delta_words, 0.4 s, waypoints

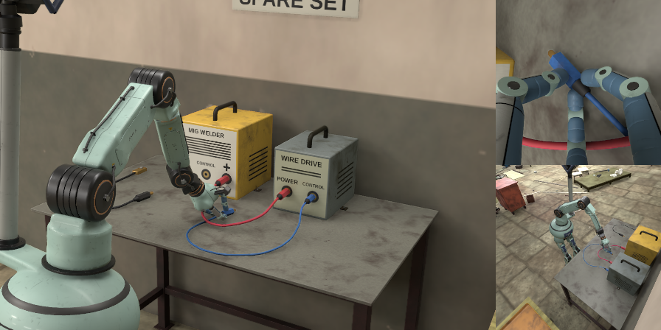R -71 825 1967, 49 73 48, -52 68 -51, 16, tips 0 -21 147, 14 4 145, -13 3 146. Camera 840, 1 32 95, 100 -2 0

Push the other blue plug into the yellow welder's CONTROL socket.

R left 2 up 20 away 1 tipaway 1 close 16t500507498i492500497m509499496
